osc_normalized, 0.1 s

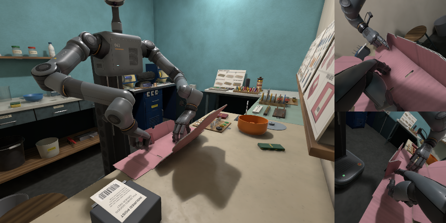R 503 -285 840, 0 -12 -99, 3 99 -12, 0, tips 35 77 95, 33 139 101, 6 40 65, -13 38 59. L 558 -24 836, 10 -2 -99, 4 100 -2, 96, tips 17 12 121, 29 -106 123, 6 -107 124, -18 -106 121. Base. Camera 962 -664 1204, -59 75 -30, 79 62 -1

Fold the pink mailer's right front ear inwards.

[-0.032, 0.021, -0.020, 0.000, -0.002, 0.009, 1.00, 0.000, 0.000, 0.000, 0.000, 0.017, -0.018, 0.000, 0.000, 0.000, 0.000, 0.000, 0.000, 0.000, 0.000, 0.000, 0.000, 0.000, 0.000, -0.81, 0.000, 0.000, 0.000, 0.000, 0.000, 0.000, 0.000, 0.000, 0.000, 0.000, 0.000, 0.000, 0.000, 0.000, 0.000]
